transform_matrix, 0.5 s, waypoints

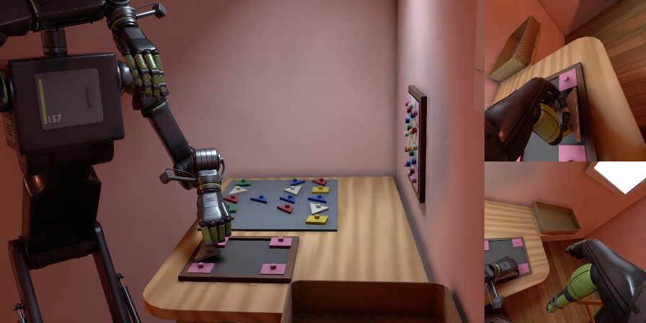R 420 75 1197, 0 0 -100, 100 0 0, 96, tips 15 -12 123, 21 106 124, 4 106 125, -13 107 122, -28 104 102. L 450 181 803, 0 0 -100, -91 42 0, 2, tips 18 -33 106, 19 -58 108, 6 -44 67, -10 -42 60, -21 -41 54. Base. Camera 1556 -438 1311, -81 54 -23, 56 83 -6
right matrix: -0.001 1.000 -0.002 0.420 1.000 0.001 -0.002 0.075 -0.002 -0.002 -1.000 1.197; gripper: 0.096; thumb: 0.015 -0.012 0.123; index: 0.021 0.106 0.124; middle: 0.004 0.106 0.125; ring: -0.013 0.107 0.122; little: -0.028 0.104 0.102
left matrix: -0.422 -0.906 -0.003 0.450 -0.906 0.422 0.002 0.181 0.000 0.004 -1.000 0.803; gripper: 0.002; thumb: 0.018 -0.033 0.106; index: 0.019 -0.058 0.108; middle: 0.006 -0.044 0.067; ring: -0.010 -0.042 0.060; little: -0.021 -0.041 0.054
base: 0.000 0.000 0.000

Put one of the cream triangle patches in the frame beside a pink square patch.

right matrix: 0.000 1.000 -0.001 0.420 1.000 0.000 -0.001 0.075 -0.001 -0.001 -1.000 1.197
left matrix: -0.423 -0.906 -0.004 0.447 -0.906 0.423 0.002 0.178 0.000 0.005 -1.000 0.792; gripper: 0.000; thumb: 0.018 -0.034 0.105; index: 0.019 -0.056 0.107; ring: -0.010 -0.042 0.061; little: -0.021 -0.041 0.055
